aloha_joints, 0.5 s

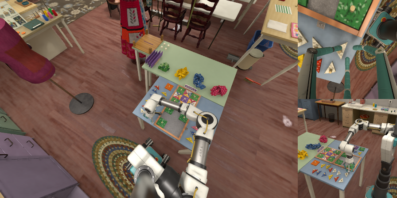R joints 97 -14 -106 90 -87 74 101, 312 243 41, 0 0 -100, -100 -3 0, 38, tips 0 -25 199, 22 13 200, -22 12 199. Torso joints 328. Base. Camera 88 42 1035, 33 31 -89, 68 -73 -1
[1.697, -0.236, -1.845, 1.573, -1.514, 1.286, 1.761, 0.22, 0.000, -0.025, 0.199, 0.022, 0.013, 0.200, -0.022, 0.012, 0.199, 0.328, 0.000, 0.000, 0.000]

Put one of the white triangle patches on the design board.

[1.686, -0.265, -1.840, 1.476, -1.499, 1.298, 1.693, 0.21, 0.000, -0.025, 0.199, 0.021, 0.012, 0.200, -0.021, 0.012, 0.199, 0.328, 0.000, 0.000, 0.000]
